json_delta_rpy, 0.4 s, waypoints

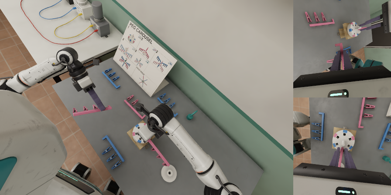R 404 -182 159, -2 1 -100, 91 -42 -2, 19. L 422 76 193, -22 -60 -77, -40 -66 64, 11. Base. Camera 209 -156 832, 50 8 -86, 40 -90 14

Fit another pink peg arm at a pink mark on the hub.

{"right": {"position": {"x": -4.2, "y": 21.8, "z": 84.4}, "rotation": {"roll": 3.6, "pitch": -7.0, "yaw": 11.2}, "grip": 0.19}, "left": {"position": {"x": -43.4, "y": -70.8, "z": 54.2}, "rotation": {"roll": -9.4, "pitch": 11.1, "yaw": -4.9}, "grip": 0.00}}
